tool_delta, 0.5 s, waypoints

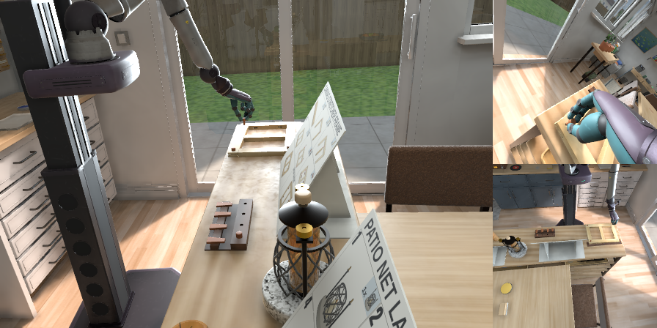R -51 502 1542, 5 100 0, 93 -4 36, 5, tips 15 38 124, 24 57 125, 6 59 125, -10 43 56, -22 42 51. Base. Camera 552, -3 42 91, 100 7 0

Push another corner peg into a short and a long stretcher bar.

R500500512500500500495t501514495i498493497m500493497r500500500l500500500 B500500500
